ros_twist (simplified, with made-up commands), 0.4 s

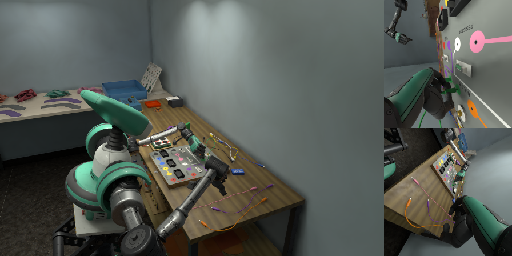R 435 -292 1006, 43 -4 -90, 9 100 0, 13, tips 17 27 106, 17 67 107, 6 43 74, -10 40 66, -21 39 60. L 619 202 853, 69 -32 -65, 42 91 0, 1, tips 18 -35 106, 19 -57 108, 6 -45 63, -10 -43 55, -22 -42 50. Base. Camera -35 -1048 1667, 38 83 -41, 91 -41 0

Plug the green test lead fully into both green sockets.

right_twist: {linear: {x: 0.000, y: 0.000, z: 0.000}, angular: {x: 0.00, y: 0.00, z: 0.00}}
right_gripper: {position: 0.013}
right_thumb: {thumb_x: 0.000, thumb_y: 0.000, thumb_z: 0.000}
right_index: {index_x: 0.000, index_y: 0.000, index_z: 0.000}
right_middle: {middle_x: 0.000, middle_y: 0.000, middle_z: 0.000}
right_ring: {ring_x: 0.000, ring_y: 0.000, ring_z: 0.000}
right_little: {little_x: 0.000, little_y: 0.000, little_z: 0.000}
left_twist: {linear: {x: 0.004, y: 0.004, z: -0.036}, angular: {x: 0.00, y: 0.00, z: 0.00}}
left_gripper: {position: 0.000}
left_thumb: {thumb_x: 0.000, thumb_y: -0.003, thumb_z: -0.003}
left_index: {index_x: 0.000, index_y: 0.002, index_z: -0.002}
left_middle: {middle_x: 0.000, middle_y: 0.000, middle_z: 0.000}
left_ring: {ring_x: 0.000, ring_y: 0.000, ring_z: 0.000}
left_little: {little_x: 0.000, little_y: 0.000, little_z: 0.000}
cmd_vel: {linear: {x: 0.000, y: 0.000}, angular: {z: 0.000}}
